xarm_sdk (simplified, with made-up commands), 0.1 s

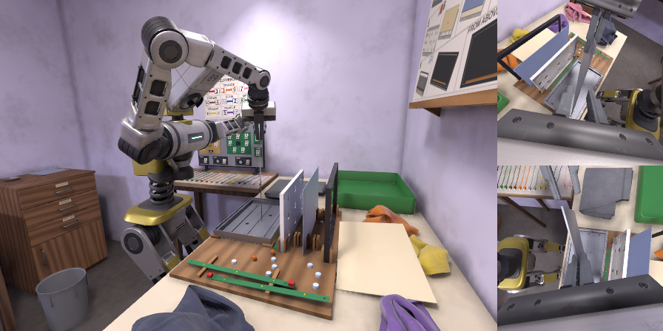R 340 41 332, -12 48 -87, 97 24 0, 2. L 312 165 345, 19 -70 -69, -96 -28 2, 26. Base. Camera 550 -805 401, -28 94 -20, 96 28 -4
right.set_servo_cartesian([340.1, 40.9, 332.1, -180.0, -29.7, 103.8])
right.set_gripper_position(17)
left.set_servo_cartesian([311.5, 164.7, 345.2, 178.6, -46.2, -72.9])
left.set_gripper_position(198)
base.move(0.0, 0.0, 0.0)

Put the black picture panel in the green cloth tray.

right.set_servo_cartesian([339.9, 40.5, 332.8, -180.0, -29.6, 103.8])
right.set_gripper_position(4)
left.set_servo_cartesian([314.0, 159.0, 349.6, 179.8, -48.0, -75.9])
